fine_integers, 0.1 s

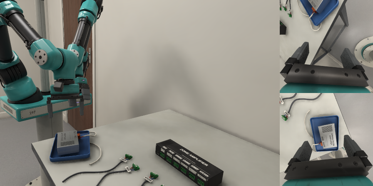R 659 -237 149, 23 -11 -97, -48 -88 -1, 94. L 482 -71 118, 53 -21 -83, -85 -15 -50, 94. Camera 1327 -603 438, -64 72 -27, 74 67 5
65906,-23676,14927,29670,-7630,3985,9378,48154,-7076,11795,-20853,18935,-8154,9391

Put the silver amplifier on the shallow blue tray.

65818,-23629,15127,29675,-7620,3965,9378,48148,-7084,11798,-20851,18932,-8155,9391
